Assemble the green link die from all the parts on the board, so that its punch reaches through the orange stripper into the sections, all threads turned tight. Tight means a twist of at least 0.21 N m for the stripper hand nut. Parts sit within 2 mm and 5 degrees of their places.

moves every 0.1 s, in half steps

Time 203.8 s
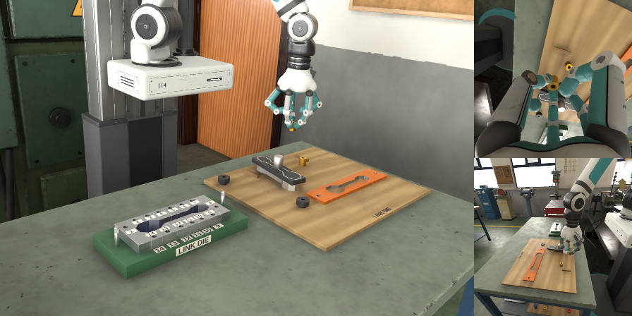C521 R543587530500600500504500400014t500486646i526492608m509513647r491513647l475491608e477450554

R428494403499556502500
R428498403500560500500
R426500402500562500500
R426500402497560501500
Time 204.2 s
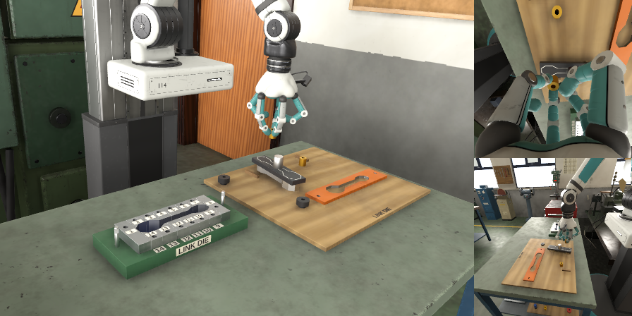C521 R527586509501600501460501409014t500486646i526492608m509513647r491513647l475491608e470448548

R426500402497560501500
R426500402497560501500
R427500400499560502500
R427500400499560502500
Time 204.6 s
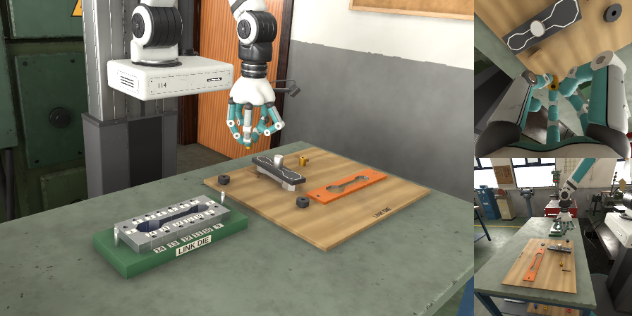C521 R511587488501600501423501436014t500486646i526492608m509513647r491513647l475491608e466449540

R427500400499558502500
R426500402497556501500
R426500402497554501500
R427498400497554501500
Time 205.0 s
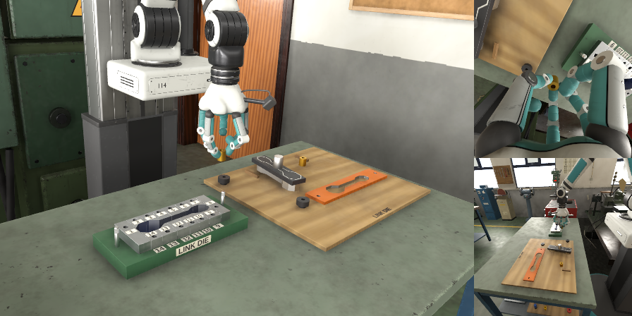C521 R495587466501600501403501474014t500486646i526492608m509513647r491513647l475491608e463452530

R428500401499552502500
R428500403499550502500
R426500402497548501500
R426500402497544501500
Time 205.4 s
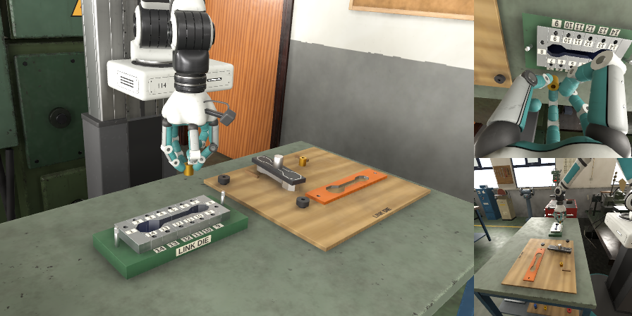C521 R479587444500600500401500513014t500486646i526492608m509513647r491513647l475491608e458457518

R428500403499538502500
R429502405500534500500
R431506406498528499500
R433512411497524501500
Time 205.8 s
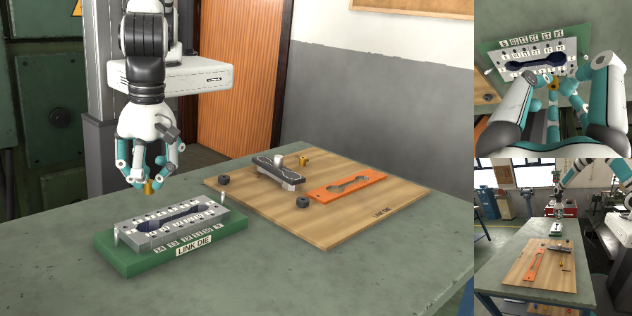C521 R464588422501600501408500538014t500486646i526492608m509513647r491513647l475491608e453467505

R444518427499516502500
R458524446499510502500
R475524470497506501500
R491518490
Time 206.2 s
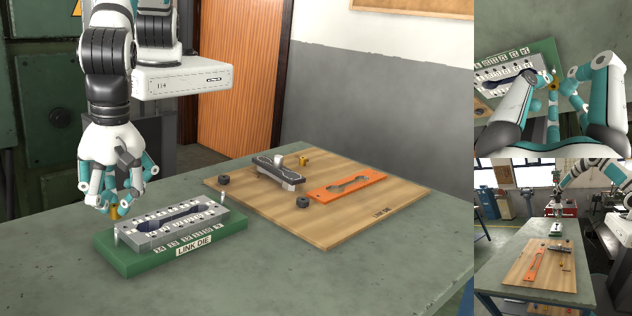C521 R454593410500600501412500547014t500486646i526492608m509513647r491513647l475491608e449476496

R500508500
hold
hold
R499498502
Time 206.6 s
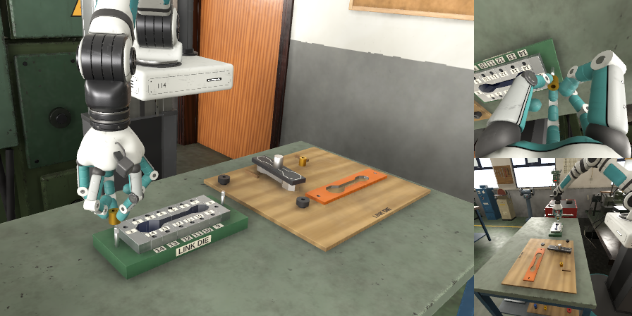C521 R454594409500600500412500547014t500486646i526492608m509513647r491513647l475491608e449477495

hold
R501502503
R506506502503500499500
R506508502
R501508503
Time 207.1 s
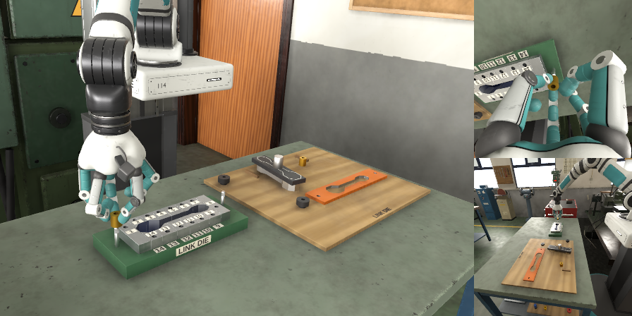C521 R455596409500600501412500547014t500486646i526492608m509513647r491513647l475491608e449478494

R499508502
R499508502
R499508502
R500508504
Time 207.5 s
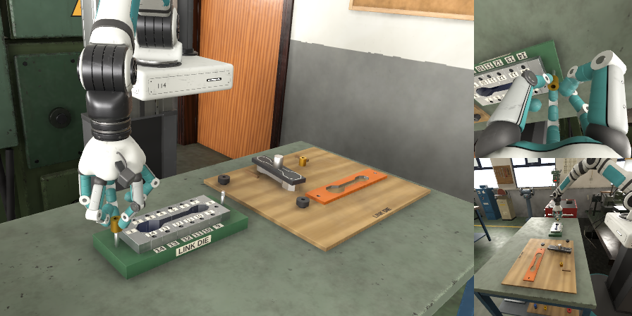C521 R455598409500600501412500547014t500486646i526492608m509513647r491513647l475491608e449480494

R500510504
R499510502
R499508502
R499508502
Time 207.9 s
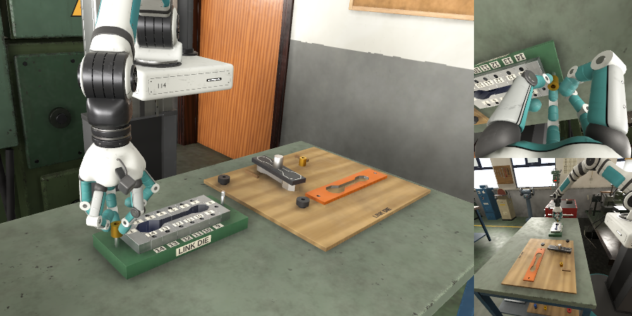C521 R455601409500600501412500547014t500486646i526492608m509513647r491513647l475491608e450481493

R501508503
R501508503
R499508502
R499508502
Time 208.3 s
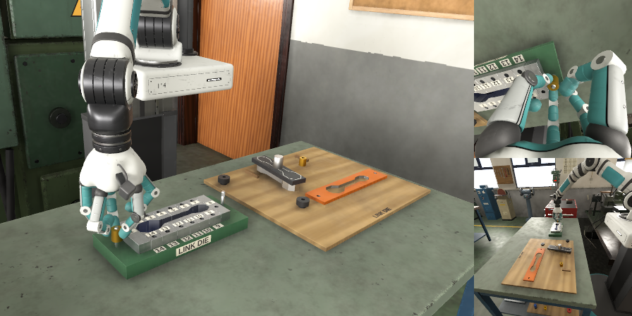C521 R455603409500600501412500547014t500486646i526492608m509513647r491513647l475491608e450482492

R500508504
R500508504
R499508502
R499510502
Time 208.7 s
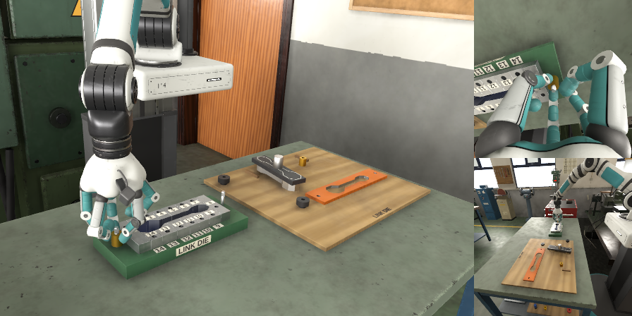C521 R455606409500600501412500547014t500486646i526492608m509513647r491513647l475491608e450483491

hold
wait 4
R501498503
R502500505
hold
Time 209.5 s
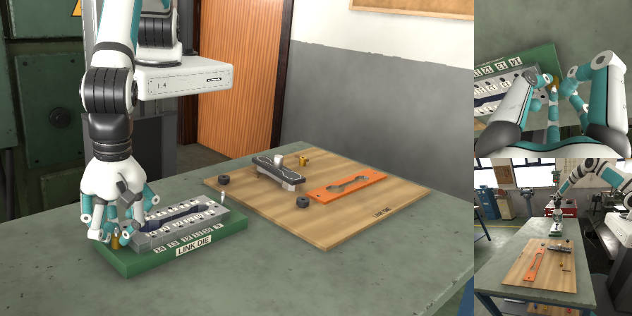C521 R455606409500600501412500547014t500486646i526492608m509513647r492513647l475491608e450483491

hold
Rt500488499m505506500r495506500
Rt500490498
Rt500489498m504507500r495506500
Rt500494500m503505500r497504500
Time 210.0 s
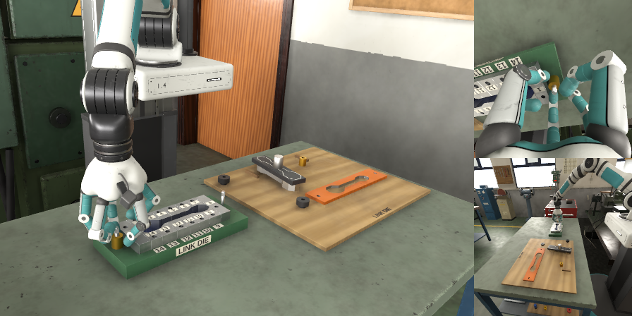C521 R455607410500600501412500547029t500477644i526492608m513518646r488518646l475491608e450483491

Rt500497502m501501500r499501500
Rt500500504m499499500r501499500
Rt500505504
Rt500508503
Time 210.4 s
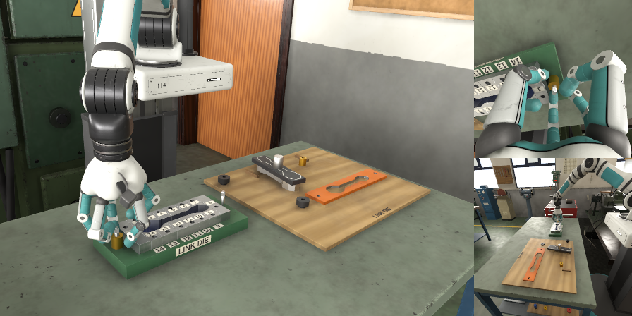C521 R455607409500600501412500547030t500477647i526492608m513519646r487519646l475491608e450483491

Rt500508501
Rt500505499
Rt500498498
Rt500495499
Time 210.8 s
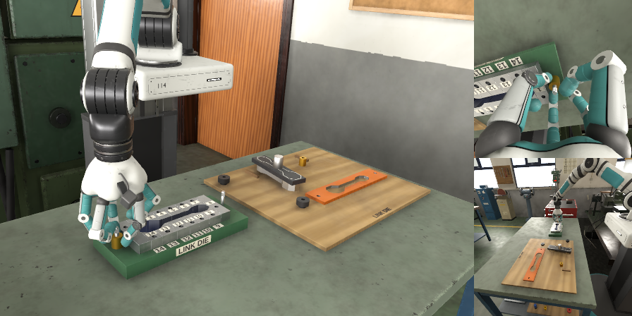C521 R455607410500600501412500547024t500484647i526492608m513519646r488518646l475491608e450483491

R499496502t500494499r499500500
R499486502
R501474503t500497500
R505460509
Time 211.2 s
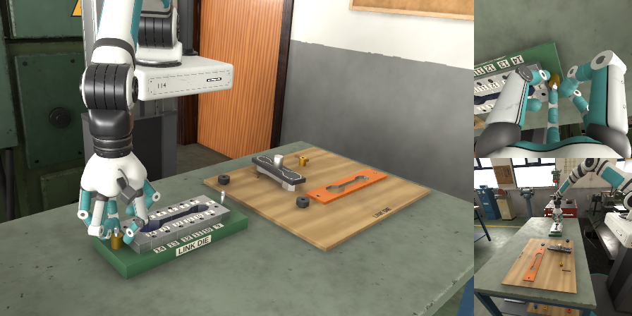C521 R455604410500600501412500547029t500478647i526492608m513519646r487518646l475491608e450482492

R514450519500496500500t500499500
R531452539500490500500t500501500
R552464563500484500500t500501500
R566478581500476500500
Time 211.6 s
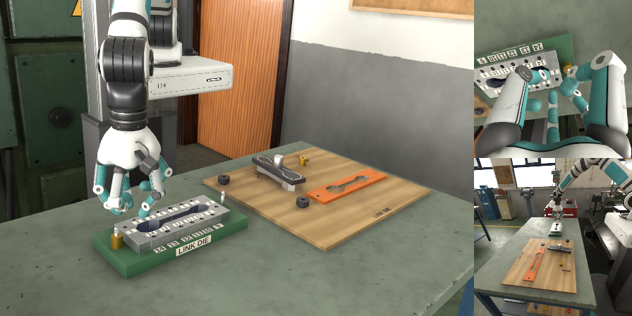C521 R462595418500600501409500541029t500478647i526492608m513519646r487518646l475491608e453473499

R575488592500466500500
R577494595500458500500
R579496596501454498500
R578498595501448498500
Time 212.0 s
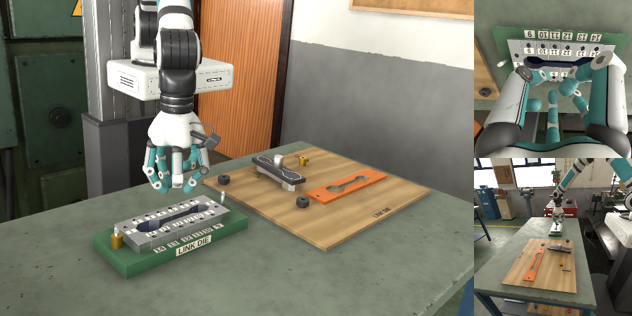C521 R479594438500600500401500511029t500478647i526492608m513519646r487518646l475491608e460463511

R576498594501444498500
R578498593500442500500
R578498593500442500500
R576500594503440499500
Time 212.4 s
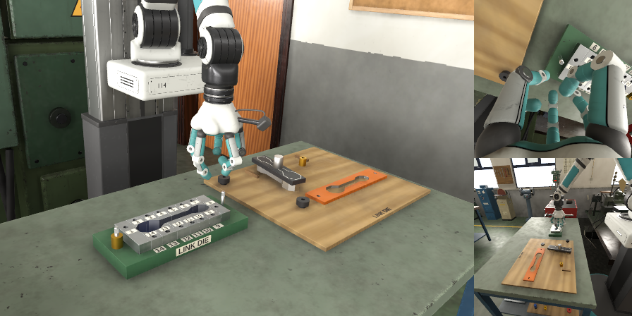C521 R496593459499600500405499468029t500478647i526492608m513519646r487518646l475491608e466457522

R576500594503438499500
R576498592501438498500
R576498592501436498500
R576498592501436498500
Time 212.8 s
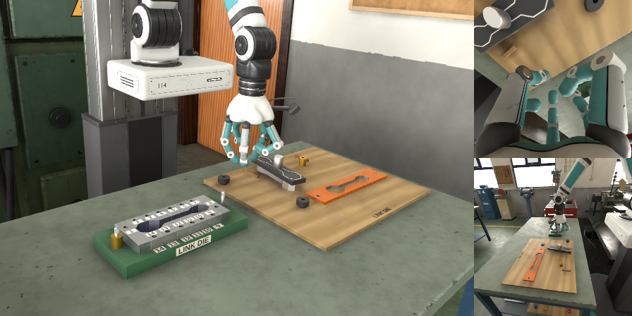C521 R514594479499600500432499427029t500478647i526492608m513519646r487518646l475491608e472454532

R576498592501436498500
R576498592501434498500
R576498592501436498500
R576498592503440499500
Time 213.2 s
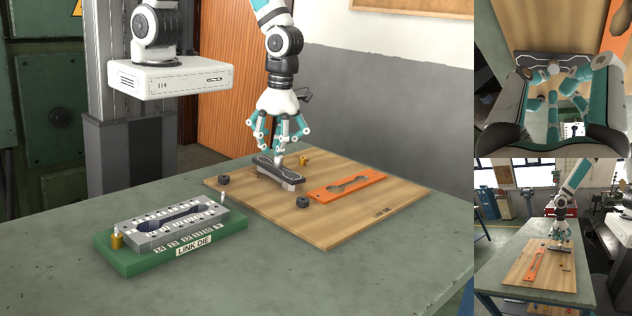C521 R531594500500600499475499403029t500478647i526492608m513519646r487518646l475491608e478453540

R577500591503444499500
R576506588501452498500
R569512583501462498500
R555524566501472498500
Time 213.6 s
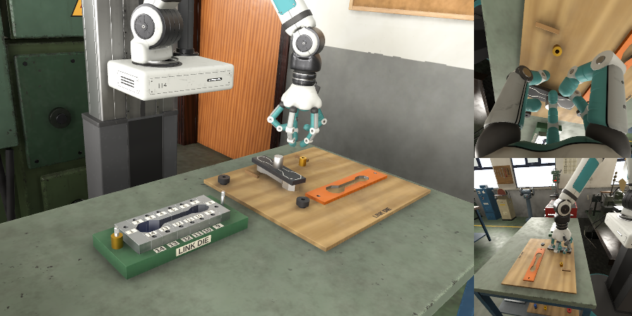C521 R548595520500600499512499401029t500478647i526492608m513519646r487518646l475491608e487455547

R537534546503482499500
R519532521
R504524506
R497512501
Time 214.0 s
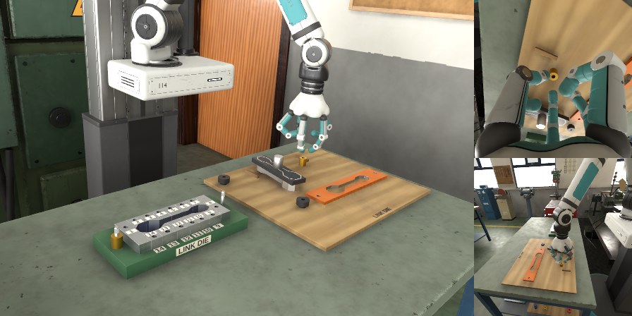C521 R553602526500600500520500402029t500478647i526492608m513519646r487518646l475491608e494459548

hold
hold
R498498499
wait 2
R496498498
